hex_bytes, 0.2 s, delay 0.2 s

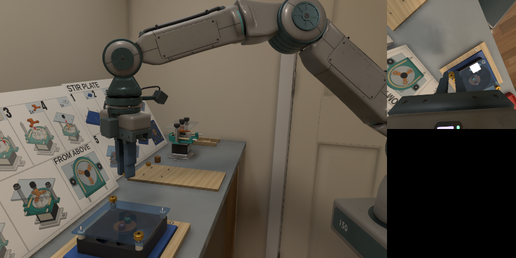R -134 227 609, 0 100 0, 73 0 -69, 15. Base. Camera 341, 0 22 98, 100 -2 0

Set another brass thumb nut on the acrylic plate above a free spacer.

5FA8A281080181463DFFF800800800
